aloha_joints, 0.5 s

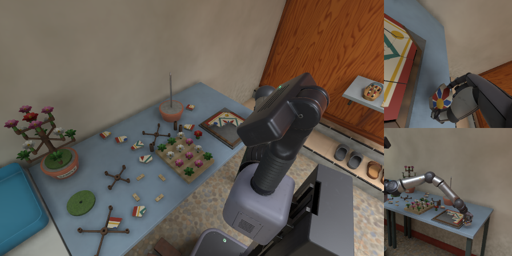R joints 141 57 -73 70 81 -35 -85, 196 -723 53, 0 0 -100, 60 -80 0, 33, tips 12 7 105, 13 69 106, 6 36 57, -8 34 51. Torso joints 726. Base. Camera 96 365 867, 33 -64 -69, -86 -50 5
[2.464, 0.998, -1.269, 1.226, 1.411, -0.618, -1.486, 0.41, 0.012, 0.007, 0.105, 0.013, 0.069, 0.106, 0.006, 0.036, 0.057, -0.008, 0.034, 0.051, 0.726, 0.000, 0.000, 0.000]

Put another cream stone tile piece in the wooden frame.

[2.039, 0.527, -1.192, 1.557, 1.347, -0.382, -0.372, 0.23, 0.013, 0.022, 0.104, 0.014, 0.055, 0.104, 0.006, 0.036, 0.053, -0.008, 0.034, 0.048, 0.726, 0.000, 0.000, 0.000]
